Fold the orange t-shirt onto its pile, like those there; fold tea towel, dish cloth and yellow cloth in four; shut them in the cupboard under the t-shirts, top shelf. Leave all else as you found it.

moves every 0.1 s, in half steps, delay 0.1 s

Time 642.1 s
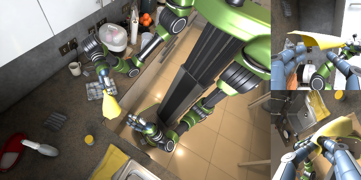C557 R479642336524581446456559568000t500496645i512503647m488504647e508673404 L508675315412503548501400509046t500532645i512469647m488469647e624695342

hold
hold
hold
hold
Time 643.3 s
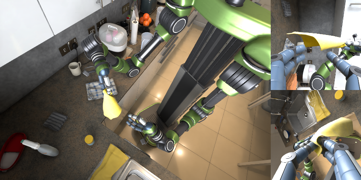C557 R479642336524581446456559568000t500496645i512503647m488504647e508673404 L508675315412503548501400509046t500532645i512469647m488469647e624695342

hold
hold
hold
hold
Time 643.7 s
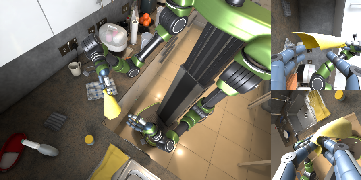C557 R479642336524581446456559568000t500496645i512503647m488504647e508673404 L508675315412503548501400509046t500532645i512469647m488469647e624695342

R502500500500504498500
R500500498500508498500 L500500502502498502500
R501502494500512500500 L498500502504496502500
R499500492500516502500 L498500502504494502500
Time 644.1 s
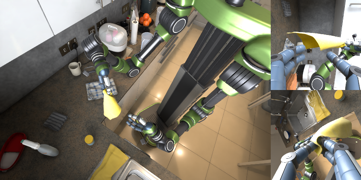C557 R479642336523581446458559569000t500496645i512503647m488504647e508673405 L508675315412503547501400509046t500532645i512469647m488469647e624695342

R499500490500520502500 L498498502504494502500
R497502490500522500500 L498498502504494502500
R497502488500522500500 L498498502504494504500
R497502488500522500500 L496498502506494505500
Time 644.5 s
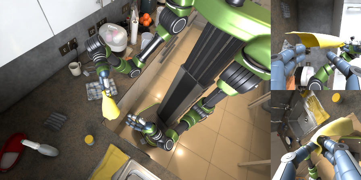C557 R478642334517581443466559573000t500496645i512503647m488504647e510675405 L507675315410501544503400507046t500532645i512469647m488469647e625695342

R497502488500522500500 L496498504506492505500
R499502488500522500500 L496498504506492503500
R499504488500522500500 L498498502504492502500
R499502488500522502500 L496498502504494502500
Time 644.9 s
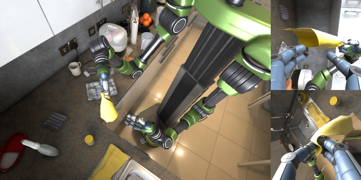C557 R477643331509581442476558578000t500496645i512503646m488504647e513677404 L506675315409497540505400504046t500532645i512469647m488469647e626694343

R499502490500522500500 L494498501504494502500
R497502490500522500500 L492498503504494502500
R497504488500522500500 L490498503504494504500
R497502488500520502500 L490498503504494504500
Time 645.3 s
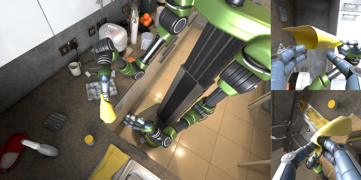C557 R476644329501581441487558580000t500496645i512503646m488504647e516678404 L505674315407495537506400502046t500532645i512469647m488469647e627694343

R499502488500520502500 L488498503
R499502490500522502500 L486496502504494502500
R499502488500522500500 L486496502504494502500
R497502490498522500500 L486496502504494504500
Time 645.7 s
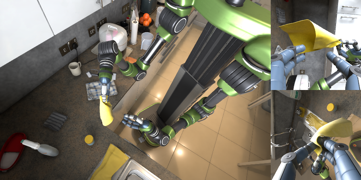C557 R475645327493581442497558581000t500496645i512503646m488504647e519680403 L502674315406492534508400500046t500532645i512469647m488469647e626694343

R497502488500522500500 L486498502502494504500
R497502490500522500500 L486496502502494502500
R497502488500522500500 L486496502502494502500
R499502490500520502500 L486496502504496502500
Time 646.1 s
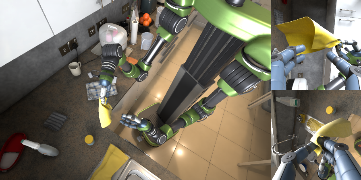C557 R474645324486581443508558581000t500496645i512503646m488504647e522681401 L499674315405490530510401498046t500532645i512469647m488469647e625695342

R499502490500516502500 L488498503504496502500
R501500494500512502500
R500500498500508500500 L498498502500498502500
R502498500
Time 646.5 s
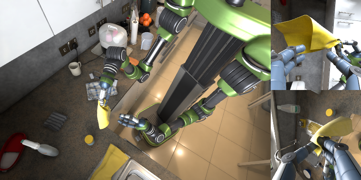C557 R474646322479581445516558580000t500496645i512503646m488504647e525682400 L497673315405488527511401497046t500532645i512469647m488469647e624695341

hold
hold
hold
hold
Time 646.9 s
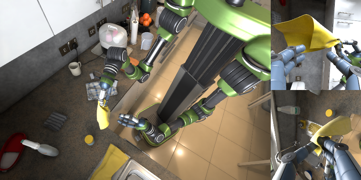C557 R474646322479581445518558579000t500496645i512503646m488504647e525682400 L496673315405488527512401497046t500532645i512469647m488469647e624695341

hold
hold
R504498502 L504498502
hold
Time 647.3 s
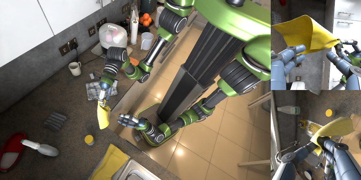C557 R474646322479581445518558579000t500496645i512503646m488504647e525682400 L496673315405488527512401497046t500532645i512469647m488469647e624695341

hold
hold
hold
hold
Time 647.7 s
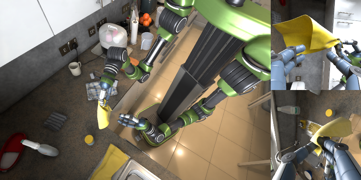C557 R474645322479581445518558579000t500496645i512503646m488504647e525682400 L497673315405488527512401497046t500532645i512469647m488469647e624695341

hold
hold
hold
hold
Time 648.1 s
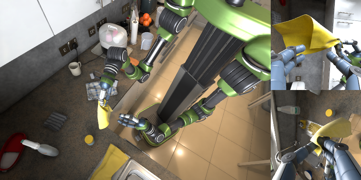C557 R474646322479581445518558579000t500496645i512503646m488504647e525682400 L497673315405488527512401497046t500532645i512469647m488469647e624695341

hold
hold
hold
hold
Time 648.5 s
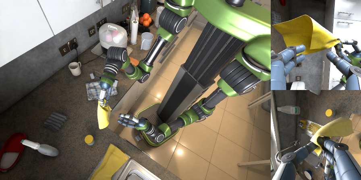C557 R474646322479581445518558579000t500496645i512503646m488504647e525682400 L497673315405488527512401497046t500532645i512469647m488469647e624695341

hold
hold
hold
hold
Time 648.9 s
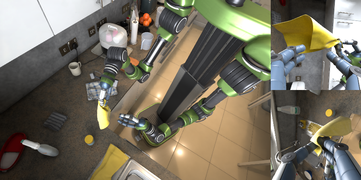C557 R474646322479581445518558579000t500496645i512503646m488504647e525682400 L497673315405488527512401497046t500532645i512469647m488469647e624695341

hold
hold
hold
hold
hold
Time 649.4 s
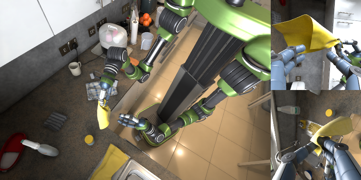C557 R474646322479581445518558579000t500496645i512503646m488504647e525682400 L497673315405488527512401497046t500532645i512469647m488469647e624695341

hold
hold
hold
hold
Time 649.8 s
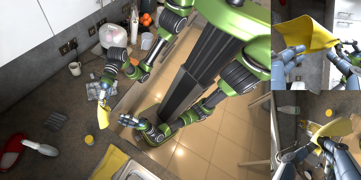C557 R474646322479581445518558579000t500496645i512503646m488504647e525682400 L497673315405488527512401497046t500532645i512469647m488469647e624695341

hold
hold
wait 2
L496498504
L487496507500498500500
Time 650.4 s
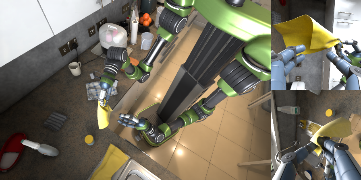C557 R474646322479581445518558579000t500496645i512503646m488504647e525682400 L497673315405488527512401497046t500532645i512469647m488469647e624695341

L477496510502498502500
L470494513502496504500
L464494514
L462494516500496502500
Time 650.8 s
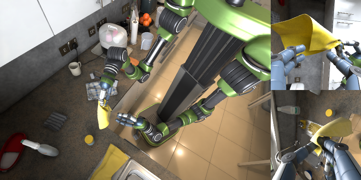C557 R474645322479581445518558579000t500496645i512503646m488504647e525682400 L493673316404486526513401496046t500532645i512469647m488469647e622695340

L462494514500496502500
L462494512
L463494510502498502500
L465494510
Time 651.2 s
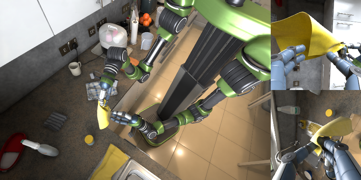C557 R474646322479581445518558579000t500496645i512503646m488504647e525682400 L486672319404485524515401497046t500532645i512469647m488469647e617695338

L471496509
L477496506
hold
L496498502
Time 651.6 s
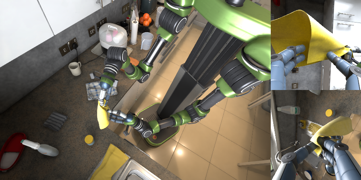C557 R474646322479581445518558579000t500496645i512503646m488504647e525682400 L480671320404484523515401496046t500532645i512469647m488469647e613694336

hold
R502498502
hold
hold
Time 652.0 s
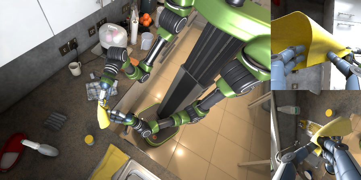C557 R474645322479581445518558579000t500496645i512503646m488504647e525682400 L479671320404484523515401496046t500532645i512469647m488469647e612694336

hold
hold
hold
hold
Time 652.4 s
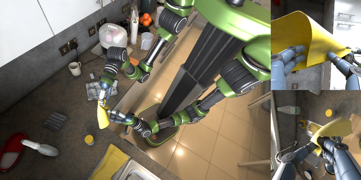C557 R474645322479581445518558579000t500496645i512503646m488504647e525682400 L479671320404484523515401496046t500532645i512469647m488469647e612694336

hold
Lt500499500i500501500m500501500
L504498502t500495500i500505500m500506500
L504498502498500500500
L506496501t500495500i500505500m500506500
Lt500495500i500505500m500506500
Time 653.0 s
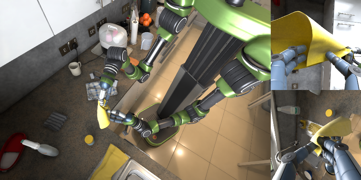C557 R474645322479581445518558579000t500496645i512503646m488504647e525682400 L479671320404484523515401496039t500529645i512472647m488473647e612694336

Lt500495500i500505500m500506500
L504496500t500495500i500505500m500506500
Lt500495500i500505500m500506500
L506496501t500495500i500505500m500506500
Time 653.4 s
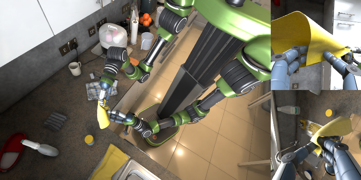C557 R474645322479581445518558579000t500496645i512503646m488504647e525682400 L480671320404485523515401497027t500523645i512478647m488479647e612694336

Lt500495500i500505500m500506500
L506496503t500495500i500505500m500506500
Lt500495500i500505500m500506500
L504496502t500495500i500505500m500506500
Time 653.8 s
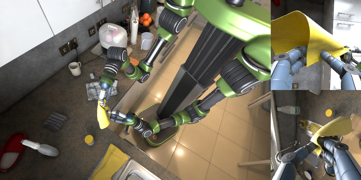C557 R474645322479581445518558579000t500496645i512503646m488504647e525682400 L480670320404485523515401497015t500517645i512484647m488486647e613694336

L504498500t500495500i500505500m500506500
Lt500495500i500505500m500506500
Lt500495500i500505500m500506499
Lt500495500i500506500m500506499
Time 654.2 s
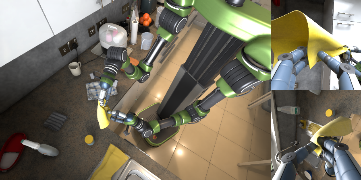C557 R474645322479581445518558579000t500496645i512503646m488504647e525682400 L481670320404485523515401497002t500511645i512489647m488493647e613694336

Lt500495500i500506500m500505500
Lt500494500i500506500
Lt500493499i500506499m500504499
Lt500492496i500506497m500508496
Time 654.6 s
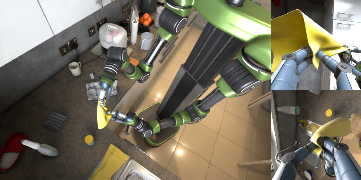C557 R474645322479581445518558579000t500496645i512503646m488504647e525682400 L481670320404485523515401497000t500508647i512495648m488496648e613694336

Lt500480489i500516492m500517491
Lt500471482i500523487m500525486
Lt500470480i500525486m500526485
hold
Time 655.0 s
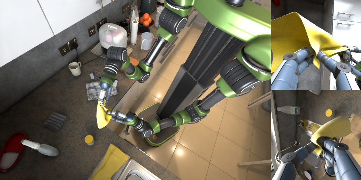C557 R474645322479581445518558579000t500496645i512503646m488504647e525682400 L481670320404485523515401497000t500506646i512496647m488497647e613694336

hold
hold
hold
hold
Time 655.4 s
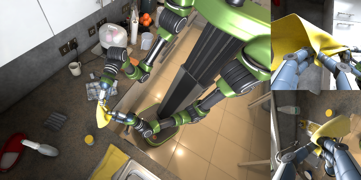C557 R474645322479581445518558579000t500496645i512503646m488504647e525682400 L481670320404485523515401497000t500505645i512496647m488497647e613694336

hold
hold
hold
hold
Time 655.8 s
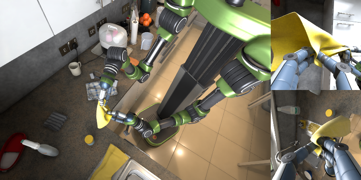C557 R474645322479581445518558579000t500496645i512503646m488504647e525682400 L481670320404485523515401497000t500505645i512496647m488497647e613694336

hold
hold
hold
hold
hold
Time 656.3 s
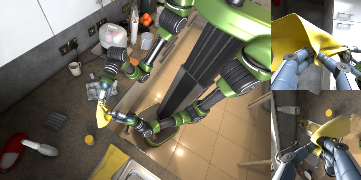C557 R474645322479581445518558579000t500496645i512503646m488504647e525682400 L481670320404485523515401497000t500505645i512496647m488497647e613694336

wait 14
R505502507500498500500 L506500503496502498500
R509508511500494500500 L510502503493506493500
R514514520500490500500 L517504506487510487500
R517518526502486502500 L523504509482514482500
R521520530502484502500 L527506509478516479500
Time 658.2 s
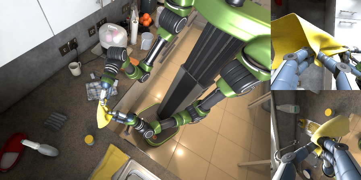C557 R475647324480581445515558580000t500496645i512503646m488504647e526682402 L482671320404489527511401500000t500505645i512496647m488497647e614695337

R523522533502482502500 L529506507478518479500
R521524530502482502500 L527506507478518477500
R521526530504482502500 L527506507478518477500
R521524530504482502500 L525506507478518477500
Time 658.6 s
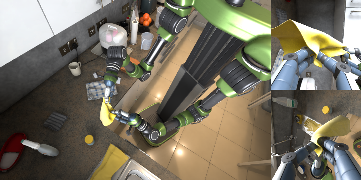C557 R478651329485581444506557582000t500496645i512503646m488504647e528685407 L487672322407505537499401513000t500505645i512496647m488498647e616695337

R521524532502482500500 L528506505478518477500
R521526532502484500500 L527504507478518477500
R521528532502484500500 L527504507476518477500
R521528530504482502500 L525504507476518479500
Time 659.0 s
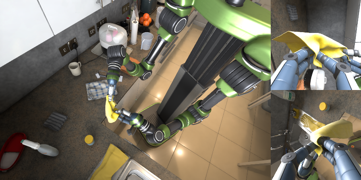C557 R482656334490582444497556583000t500496645i512503646m488504647e531687411 L491674323414523545488404526000t500505645i512496647m488498647e615695336

R523528531504482502500 L525502507478518479500
R523528531502482502500 L525502509478518477500
R523528531502484502500 L523500509478518477500
R523530529502482502500 L523500511478518477500
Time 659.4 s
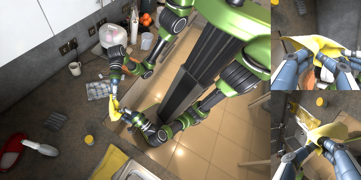C557 R485661340495583444487555583000t500496645i512503646m488504647e534689416 L496675324423541549479411541000t500505645i512497647m488498647e612694334

R523530529504482500500 L523500511478518477500
R523530527504482500500 L523500513478518477500
R523530527502484502500 L523502513476518477500
R523530527502482502500 L523502513478518477500
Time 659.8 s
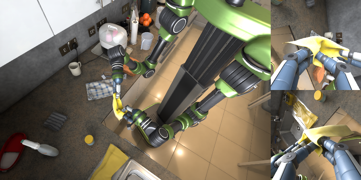C557 R489667345500584445478553582000t500496645i512503646m488504647e538691419 L500676326435557550473421555000t500505645i512496647m488498647e607693331

R525528527502482502500 L525502513478518477500
R525528525504482500500 L523502515478518477500
R523528525504482500500 L522502517478518479500
R524530523504482502500 L520502516478518479500
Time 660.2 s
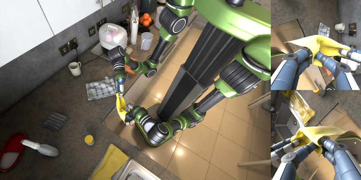C557 R493672349504584447468552579000t500497645i512503646m488504647e542692422 L504677328449572548469433568000t500505645i512496647m488498647e602692328

R524528523502484502500 L521502514478518479500
R522522519502486502500 L519502514482516482500
R516516516502490500500 L515500512485512486500
R511508509502494500500
